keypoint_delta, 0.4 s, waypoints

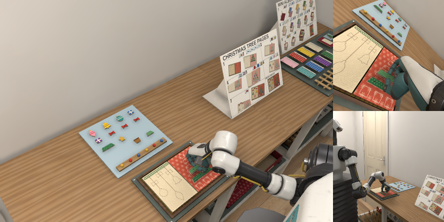R 205 981 678, 11 98 -13, -64 17 74, 5, tips 17 32 107, 18 59 108, 7 45 62, -10 43 56, -22 42 51. Base. Camera 1008, 6 71 70, 100 -9 0

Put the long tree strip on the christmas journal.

R500508500504499495498501502t500499500i500501500m500500500r500500500l501500500 B500500500
